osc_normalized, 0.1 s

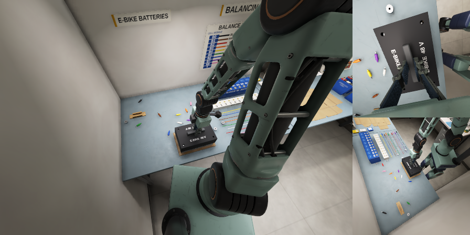R 329 59 126, 0 0 -100, -93 -37 0, 17. Base. Camera -9 142 752, 56 6 -83, 10 -99 0

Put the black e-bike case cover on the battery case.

[0.000, 0.000, 0.000, 0.000, 0.000, 0.000, 0.88, 0.000, 0.000, 0.000]
